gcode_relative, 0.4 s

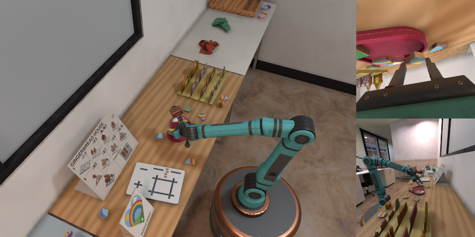R 608 -155 62, 55 -53 -65, 69 72 0, 50. Base. Camera 453 975 1453, 8 -66 -75, -99 -13 1

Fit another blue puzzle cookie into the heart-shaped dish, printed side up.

G91 G1 X-0.9 Y2.4 Z-3.5 A0.0 B0.0 C0.0 S49.0
